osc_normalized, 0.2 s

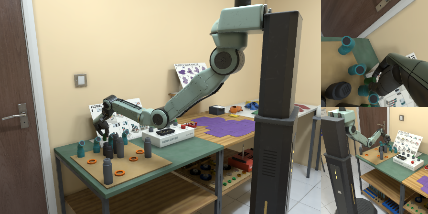R 851 -37 116, 2 -34 -94, 100 5 0, 5, tips 19 39 148, 21 74 150, 8 52 79, -13 49 70. Base. Camera -232 968 584, 54 -82 -21, -84 -55 -2

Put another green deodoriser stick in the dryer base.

[-0.010, -0.026, 0.276, 0.000, 0.000, 0.000, 1.00, 0.000, 0.000, 0.000, 0.000, 0.000, 0.000, 0.000, 0.001, -0.006, 0.000, 0.006, -0.009, 0.000, 0.000, 0.000]
